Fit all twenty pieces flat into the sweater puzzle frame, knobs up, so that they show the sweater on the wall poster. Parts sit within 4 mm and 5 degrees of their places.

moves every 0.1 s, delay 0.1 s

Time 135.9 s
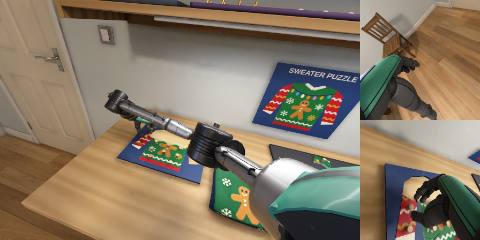C533 R473605383502600503577496564023t515527625i524565626m506566625r490540566l478539559e526561321 L358580205500600500585500448096t515512623i521394624m504394625r487393622l472396602e427588152 E466527

R560478490500503500500e568477516
R567488487499504500500e573474510
R568494484498504500500e570480500
R568498483497504500500e566488491
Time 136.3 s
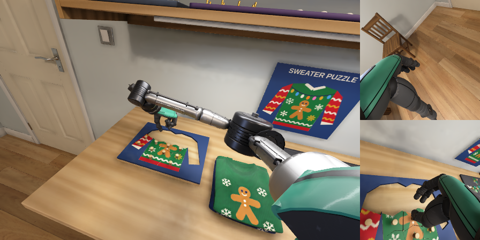C533 R496595379502600505579496561022t515529624i524565626m506566625r490540566l478539560e552554327 L358580205500600500585500448096t515512623i521394624m504394625r487393622l472396602e426588152 E466527

R567499482498504500500e563489484
R567501480498504500500
R567501479498504500500
R566501477499505500500
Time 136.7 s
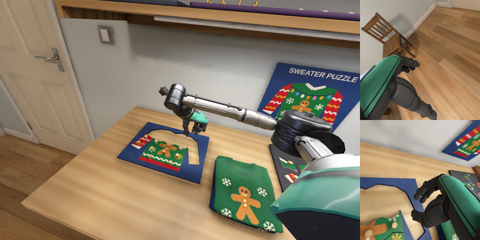C533 R525594371501600503583497556022t515529624i524565626m506566625r490540566l478539560e580548320 L358580205500600500585500448096t515512623i521394624m504394625r487393622l472396602e426588152 E466527

R565500476499505500500
R564500474499504500500
R564500473499504500500
R563500471499504500500
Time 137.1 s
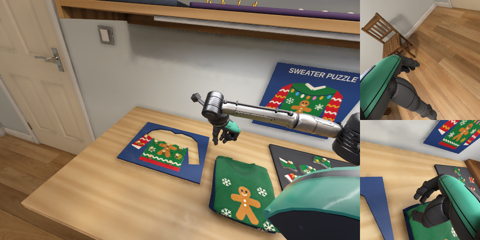C533 R552595361501600502586498551022t515529624i524565626m506566625r490540566l478539560e603538304 L358580205500600500585500448096t515512623i521394624m504394625r487393622l472396602e426588152 E466527

R562500470499504500500e530466442
R561500469499503500500e522469439
R560500468499504500500e515471438
R560502466498504500500e507472438
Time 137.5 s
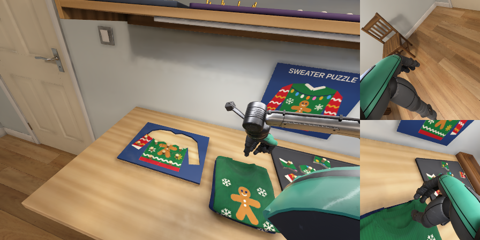C533 R576595350501600502588499547022t515529624i524565626m506566625r490540566l478539560e616523279 L358580205500600500585500448096t515512623i521394624m504394625r487393622l472396602e426588152 E466527

R559503465499504500500e501475439
R556507465499504500500e497480445
R550511467500503500500
R541517472500503500500
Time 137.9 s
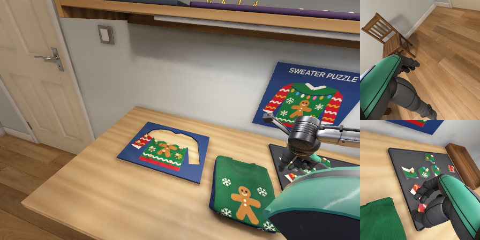C533 R604596333500600500591500541022t515529624i524565626m506566625r490540566l478539560e617512253 L358580205500600500585501448096t515512623i521394624m504394625r487393622l472396602e426588152 E466527

R530521479
R517521488499501499500
R507518495
R502510499
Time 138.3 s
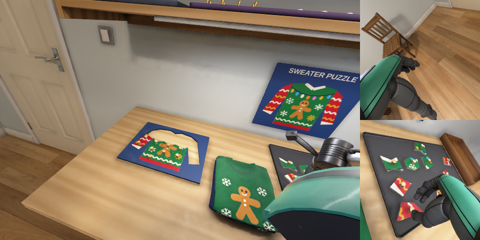C533 R617605323500600500592500539022t515529624i524565626m506566625r490540566l478539560e615510245 L358580205500600500585500448096t515512623i521394624m504394625r487393622l472396602e426588152 E466527

hold
hold
hold
hold
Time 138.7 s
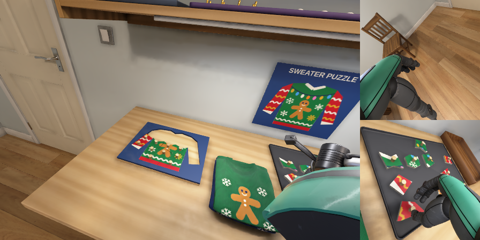C533 R617607323500600500592500539022t515529624i524565626m506566625r490540566l478539560e616510246 L358580205500600500585500448096t515512623i521394624m504394625r487393622l472396602e426588152 E466527

hold
R499500501
hold
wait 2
R500502498
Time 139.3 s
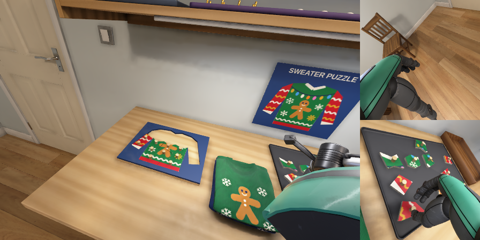C533 R617607323500600500592500539022t515529624i524565626m506566625r490540566l478539560e616510247 L358580205500600500585500448096t515512623i521394624m504394625r487393622l472396602e426588152 E466527

R500506496
R500508497
R500509498
R500510499
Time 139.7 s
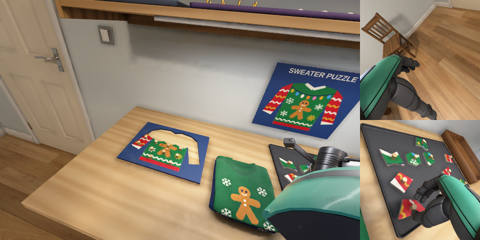C533 R617610322500600500592500539022t515529624i524565626m506566625r490540566l478539560e616511247 L358580205500600500585500448096t515512623i521394624m504394625r487393622l472396602e426588152 E466527

R500510500t500502500i499497499m500498500
R500508500m500499500
R500505500t500503499i499497499r500500498l501500498
R500503500t500503500i500496500m500496500r499500500l501500500
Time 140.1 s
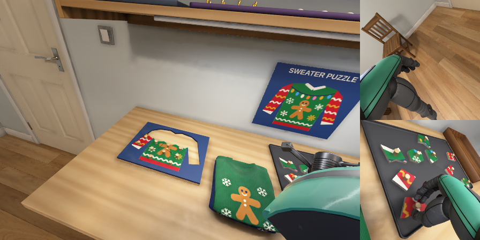C533 R617614322500600500592500539019t515530624i523563625m506564625r490540566l478539560e617512249 L358580205500600500585500448096t515512623i521394624m504394625r487393622l472396602e426588152 E466527

R500501500t500504500
Ri500497500m500496500r500500501l500500501
Rt500503500i500496500m500496500
Rt500504500i500496500m500496500
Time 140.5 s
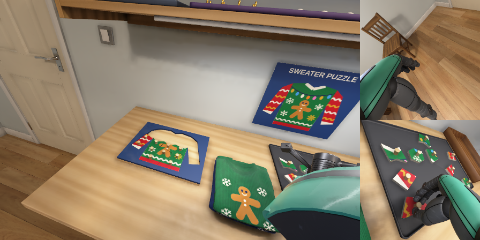C533 R617614322500600500592500539011t515534624i523559625m506560625r490540566l479539560e617513250 L358580205500600500585500448096t515512623i521394624m504394625r487393622l472396602e426588152 E466527

Ri500496500m500496500
Rt500499500i500495500m500501500
Rt500501500i500499500m500499500
Rt500504499m500498499r500500499l500500499
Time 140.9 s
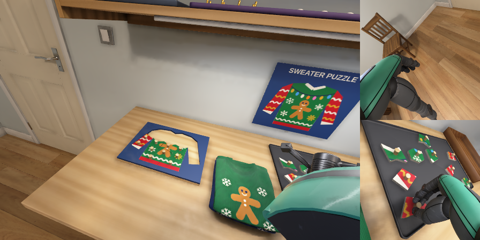C533 R617614322500600500592500539008t515534625i524555626m506559625r490540566l479539560e617513250 L358580205500600500585500448096t515512623i521394624m504394625r487393622l472396602e426588152 E466527

R500498500i500500499r500500498l500500498
R500487500t500505499i500499499m500497499r500500497l500500497
R498475501t500503499i500498499e496493485
R490466509500496500500r500501498
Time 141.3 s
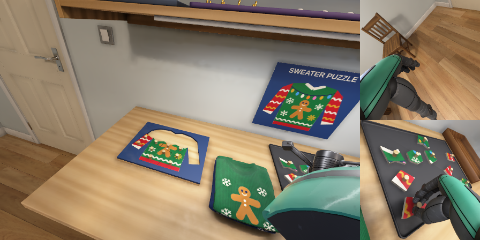C533 R617610322501600500592500539006t515536624i524555625m506558625r490540564l479539557e616512249 L358580205500600500585500448096t515512623i521394624m504394625r487393622l472396602e426588151 E466527

R479464518500491501500l500501499
R465470529500486500500
R455479538500483500500
R449487542500480500500
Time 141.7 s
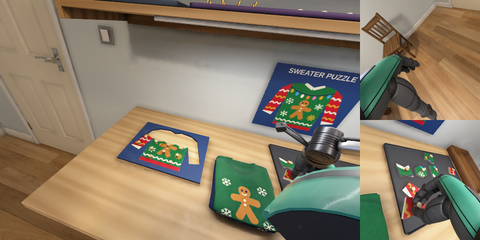C533 R606597331501600500585500552006t515536624i524554625m506558625r490541562l478540556e615509248 L358580205500600500585501448096t515512623i521394624m504394625r487393622l472396602e426588152 E466527

R447493542500479500500
R445497539500479501500e503520544
R444498538501480501500
R443498537501480500500
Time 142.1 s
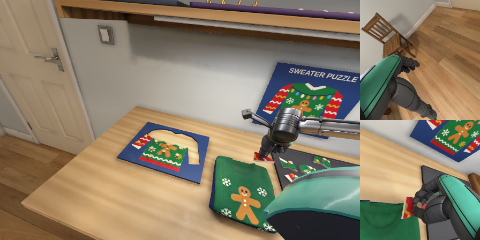C533 R583594349500600499566501575005t515536624i524554625m506558625r490541562l478540556e617515265 L358580205500600500585500448096t515512623i521394624m504394625r487393622l472396602e426588152 E466527

R442500535501479500500
R442500534501479501500
R441499533501479501500
R440499532501479500500
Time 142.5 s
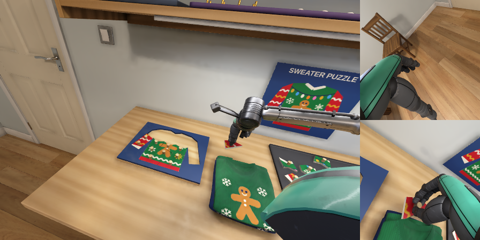C533 R559594364500600499540501592005t515536624i524554625m506558625r490541562l478540556e614525285 L358580205500600500585500448096t515512623i521394624m504394625r487393622l472396602e426588152 E466527

R440499530501479500500
R439500529501479500500
R439499528501479500500
R438499526501479501500
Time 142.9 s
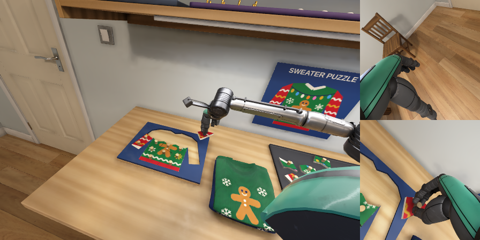C533 R536594376500600499513501599005t515536624i524554625m506558625r490541562l478540556e603538304 L358580205500600500585500448096t515512623i521394624m504394625r487393622l472396602e426588152 E466527

R437500524501480501500e461520530
R437501523501480500500e457516528
R437502522501479500500
R439507519501480501500
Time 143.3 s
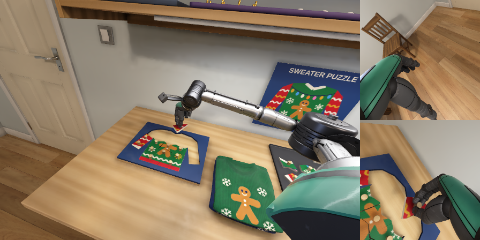C533 R506595388501600499479501598005t515536624i524554625m506558625r490541562l478540556e586547317 L358580205500600500585500448096t515512623i521394624m504394625r487393622l472396602e426588152 E466527

R443510517501482501500
R453515513501485500500
R465519510501489500500
R480520506501494501500
